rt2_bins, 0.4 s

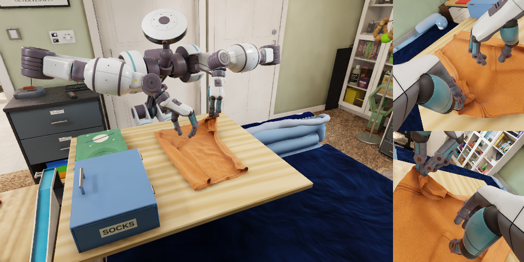R 625 -144 907, 8 6 -100, 80 59 10, 34, tips 21 31 153, 30 86 154, 6 85 154. L 598 21 948, -10 -8 -99, -90 43 5, 0, tips 19 -52 154, 29 -61 154, 6 -64 155. Base. Camera 1467 -595 1407, -76 46 -46, 53 85 -2

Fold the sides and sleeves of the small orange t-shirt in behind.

0 128 128 115 128 128 128 181 128 128 128 128 128 128 128 128 128 128 128 128 128 128 128 254 128 128 128 128 128 128 128 128 128 128 128 128
